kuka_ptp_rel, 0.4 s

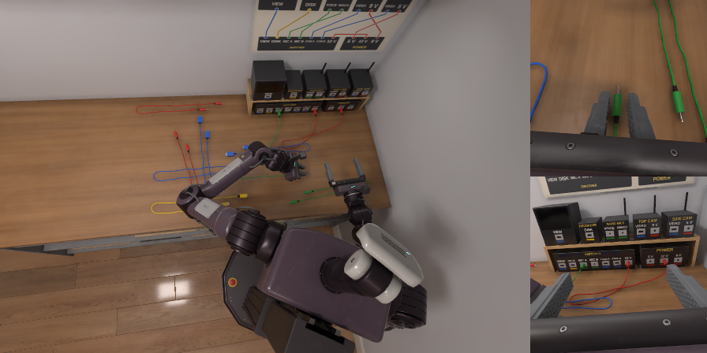R joints -12 18 -26 128 -5 -22 12, 489 1 190, 83 56 -9, 56 -83 0, 110. L joints 8 46 -20 114 -60 -18 47, 461 114 45, 35 -61 -71, -87 -49 0, 20. Torso joints 642. Base. Camera -37 233 1149, 34 2 -94, 39 -91 12

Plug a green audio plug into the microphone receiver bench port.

L: PTP_REL {A1 -1.12, A2 -1.24, A3 -1.69, A4 -2.95, A5 2.78, A6 -0.21, A7 -3.97}
